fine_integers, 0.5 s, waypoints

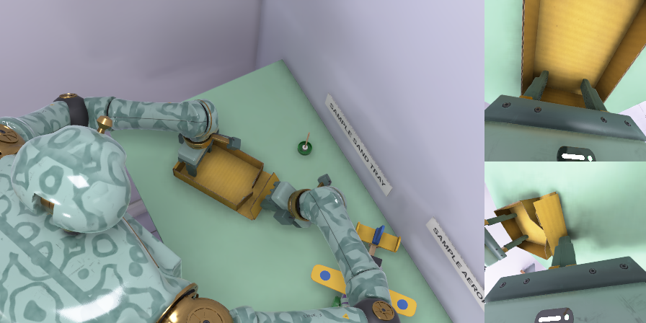R 414 -114 26, -9 60 -80, 12 -79 -60, 0. L 403 85 14, 0 0 -100, -98 -21 0, 63. Base. Camera -59 -370 1383, 35 25 -90, 64 -77 3
41417,-11361,2566,-24876,-1935,596,0,40283,8548,1393,24400,-19788,47,6324,0,0,0

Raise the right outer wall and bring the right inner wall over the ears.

41069,-8703,4504,-22917,-1754,825,2599,40287,8536,465,24429,-19805,88,6328,3,6,1
